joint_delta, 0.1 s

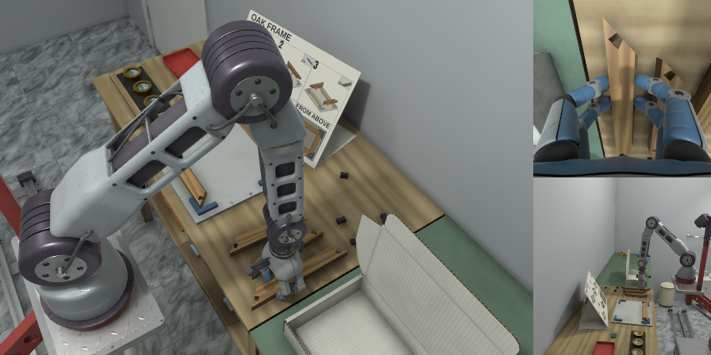R joints 16 44 131 1 5 -108, 601 -109 844, 0 0 -100, -1 100 0, 34, tips 18 -25 146, 18 26 147, -18 25 147, -18 -25 146. Torso joints 511. Base. Camera 276 -562 1884, 34 55 -76, 85 -52 1

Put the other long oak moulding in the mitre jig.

R500500500500500500481t500508498i500489497m500489497r500511497 B500500500
